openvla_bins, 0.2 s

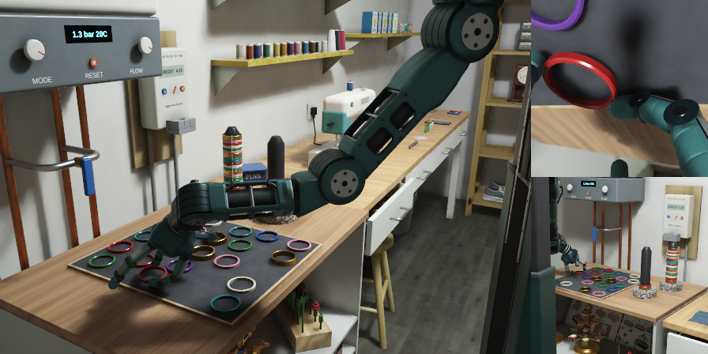R -234 217 987, -44 85 30, 11 38 -92, 87, tips 0 -71 152, 0 0 146, -73 42 153. Base. Camera 523, 0 -96 -30

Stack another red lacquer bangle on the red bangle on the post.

135 103 130 126 127 131 145 128 131 127 127 127 126 128 128 128 128 128 128
